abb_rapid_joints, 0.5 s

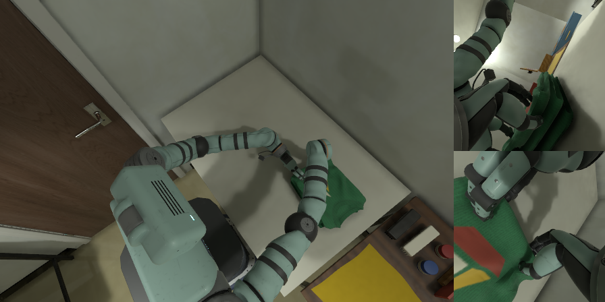R joints 84 6 -70 33 86 -71 -31, 642 1 844, 36 -51 -79, 12 86 -50, 16, tips 13 28 103, 18 55 104, 3 58 104. L joints 39 24 -29 75 120 -60 -76, 534 12 843, 30 -58 -76, 10 81 -58, 31, tips 13 -18 104, 18 -61 105, 3 -61 105. Torso joints 246. Base. Camera 207 -173 1859, 12 40 -91, 84 -53 -12
T_ROB_R: MoveAbsJ [83.8,6.3,-69.5,33.3,85.5,-70.6,-30.5], vmax, fine, tool0;
T_ROB_R: g_MoveTo 15.6;
T_ROB_R: Set_thumb [13.4,27.9,102.5];
T_ROB_R: Set_index [17.6,54.6,104.0];
T_ROB_R: Set_middle [3.2,57.5,104.3];
T_ROB_L: MoveAbsJ [39.2,23.8,-29.2,74.9,120.3,-60.2,-76.4], vmax, fine, tool0;
T_ROB_L: g_MoveTo 30.5;
T_ROB_L: Set_thumb [12.8,-17.6,104.2];
T_ROB_L: Set_index [17.7,-60.9,105.2];
T_ROB_L: Set_middle [3.2,-60.6,105.1];
Set_torso [246.2];
Set_base [0.0,0.0,0.0];

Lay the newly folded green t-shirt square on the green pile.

T_ROB_R: MoveAbsJ [83.6,6.9,-69.6,34.3,85.4,-70.8,-30.0], vmax, fine, tool0;
T_ROB_R: g_MoveTo 9.2;
T_ROB_R: Set_thumb [12.9,31.1,102.3];
T_ROB_R: Set_index [17.8,51.4,104.4];
T_ROB_R: Set_middle [3.2,53.3,104.4];
T_ROB_L: Set_thumb [12.9,-17.6,104.2];
T_ROB_L: Set_index [17.7,-61.1,105.2];
T_ROB_L: Set_middle [3.2,-60.5,105.1];
Set_base [0.0,-0.1,0.0];
